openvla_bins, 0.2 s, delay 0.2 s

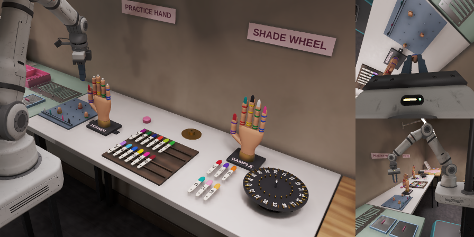R -416 -185 1473, -4 87 50, -9 -50 86, 16. Base. Camera 1558, 4 -87 -49

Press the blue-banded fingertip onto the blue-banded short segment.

155 120 91 126 162 147 0 128 128 128
